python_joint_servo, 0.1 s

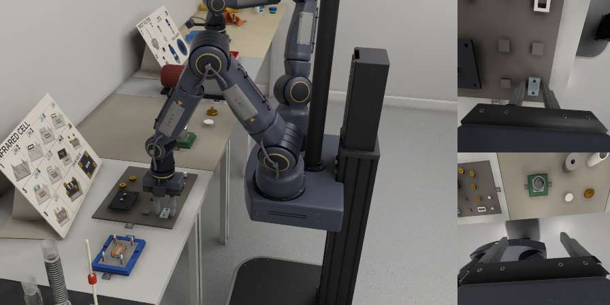R joints -26 -1 -1 105 -18 85 28, 329 -174 314, 0 0 -100, 0 -100 0, 110. L joints -4 31 -16 120 -24 28 101, 383 261 22, 0 0 -100, -100 0 0, 35. Torso joints 481. Base. Camera -25 1389 900, 17 -85 -50, -98 -20 1
right.servo_j([-0.452, -0.022, -0.014, 1.830, -0.317, 1.492, 0.489])
right.gripper.move(0.110)
left.servo_j([-0.062, 0.549, -0.285, 2.090, -0.421, 0.495, 1.762])
left.gripper.move(0.035)
torso.move(0.481)
base.move(0.000, 0.000, 0.000)

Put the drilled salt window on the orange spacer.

left.servo_j([-0.059, 0.550, -0.282, 2.088, -0.422, 0.497, 1.757])
left.gripper.move(0.019)
